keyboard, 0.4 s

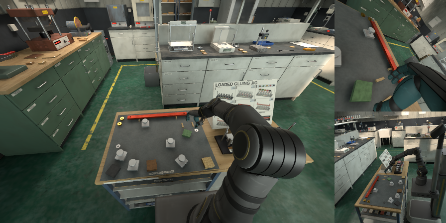R 144 526 490, 0 100 0, -57 0 82, 56, tips 13 5 105, 18 74 106, 3 73 105. Base. Camera 631, 0 67 75, 100 0 0

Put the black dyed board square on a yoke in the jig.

> a89 f3 s33 q8
